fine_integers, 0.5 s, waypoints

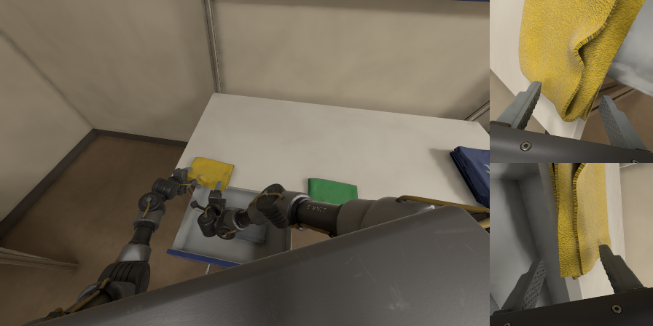R 531 3 831, 86 -30 -41, 39 -13 91, 66. L 631 139 845, 63 -30 -71, -65 30 -70, 72. Base. Head -14 54. Camera 121 -17 1603, 56 -14 -81, -25 -97 0
53081,322,83131,16968,12102,7797,6649,63131,13856,84530,-13861,21819,-8938,7212,0,0,0,-2483,9499

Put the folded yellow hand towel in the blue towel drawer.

55738,-542,82651,16953,12067,7793,6649,64278,13383,83834,-13909,21841,-8890,7212,-2,0,1,-2493,9495
